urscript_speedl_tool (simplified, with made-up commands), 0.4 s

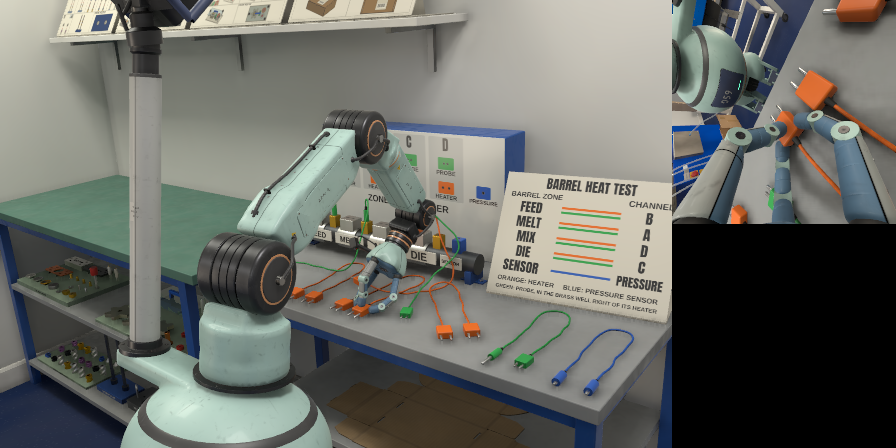R 21 620 1371, -54 65 -53, 46 76 46, 18, tips 0 -5 145, 20 10 146, -22 10 146. Base. Camera 1443, -2 30 95, 100 7 0

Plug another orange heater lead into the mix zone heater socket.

speedl(in_tool([0.000, -0.037, -0.032, 0.00, 0.00, 0.00]), a=5)
rq_move(249)
set_thumb([0.000, 0.000, 0.000])
set_index([0.000, 0.000, 0.000])
set_middle([0.000, 0.000, 0.000])
set_base([0.000, 0.000, 0.000])
